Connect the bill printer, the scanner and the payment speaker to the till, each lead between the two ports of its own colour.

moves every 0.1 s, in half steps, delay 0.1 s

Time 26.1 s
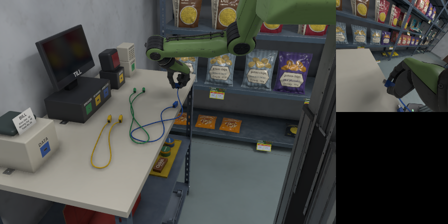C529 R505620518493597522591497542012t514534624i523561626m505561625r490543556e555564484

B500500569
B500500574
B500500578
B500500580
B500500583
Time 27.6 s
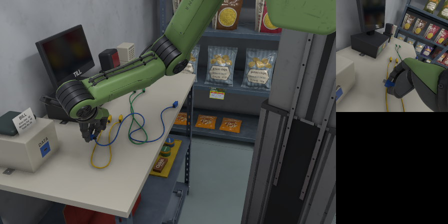C529 R439620425479597510530497595012t514534624i523561626m505561625r490543556e498564440

B500500539
B500500531
B500500522
R501500502 B500500512
hold
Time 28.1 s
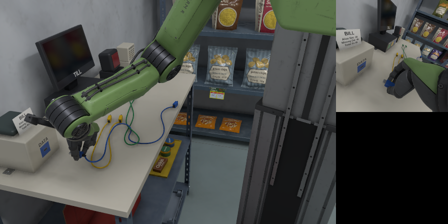C529 R437620406478597507517497598012t514534624i523561626m505561625r490543556e493564429

hold
hold
hold
hold
hold
hold
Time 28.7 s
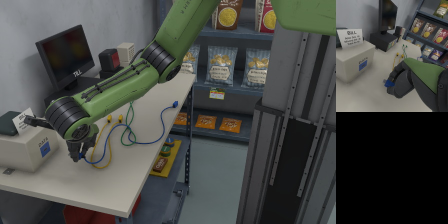C529 R437620406478597507516497599012t514534624i523561626m505561625r490543556e493564429

R476506514506506494500
R451512530512512489500
R444512539514514486500
R449510539512514485500
R449508532505510489500
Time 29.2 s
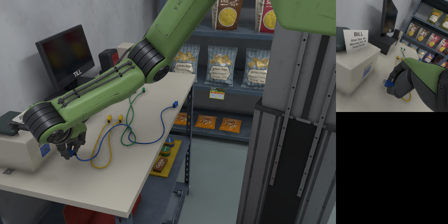C529 R428623412487598516524487596012t514534624i523561626m505561625r490543556e487561423

R448510523498504494500
R456508517496502498500
R471502510
R485500503498500501500
R496500501
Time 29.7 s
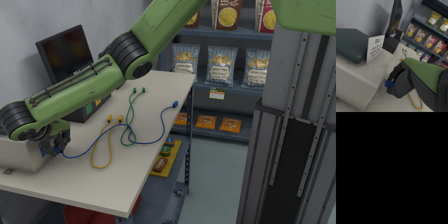C529 R417625417492598516527487595012t514534624i523561626m505561625r490543556e477555415

hold
hold
hold
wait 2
R497500499499502498500
R491500501498506494500
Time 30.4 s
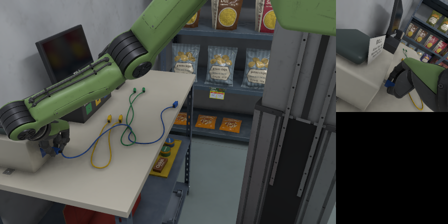C529 R417625417492598515527487596012t514534624i523561626m505561625r490543556e477555414

R489500502497508492500
R491498501
R494498502
R497498502
R494498502
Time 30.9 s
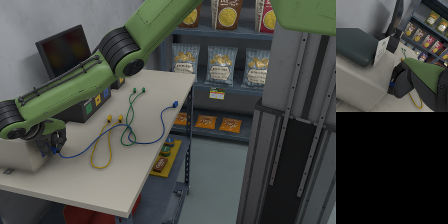C529 R415625417496599515530487594012t514534624i523561626m505561625r490543556e473552410

R491500501498500501500
R489500502
R487500502498500501500
Rt507530487m500485493
R487500502498500501500
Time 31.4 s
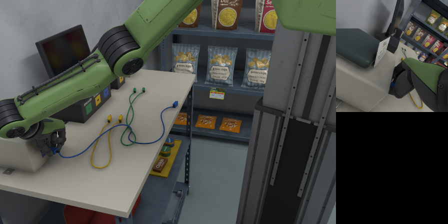C529 R415625417497599514531488594012t513534624i523561626m505561625r490543556e472551409

hold
hold
R498498501501498502500
R507498500504498502500
R507500500
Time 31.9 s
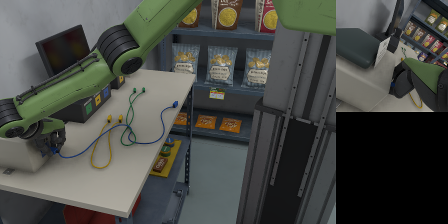C529 R415625417497599514531488594012t513534624i523561626m505561625r490543556e472551409

hold
R508498497
R511500495502500499500
R509500496
hold
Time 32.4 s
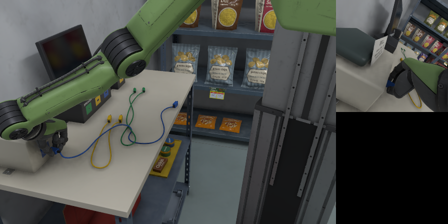C529 R416625417496599515530486594012t515534624i523561626m506560625r490543556e474553411

R500500500
hold
hold
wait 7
R497500499
R494500502499502498500
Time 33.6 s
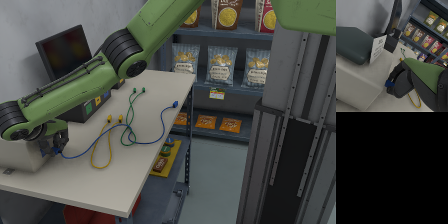C529 R417625417496599516530486594012t515534624i523561626m506560625r490543556e474553411

R491500504499504498500
R489500505499506498500
R487498506498506497500
R489498505496504498500
R487498506
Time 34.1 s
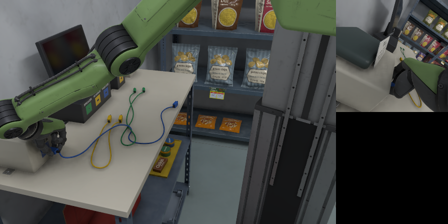C529 R415625418499599514534487593012t513534624i523561625m506561625r490543556e471550407

R486500504
R483498504
R483498504498500504500
R481498503t510530487m500484492
R479500504498498504500
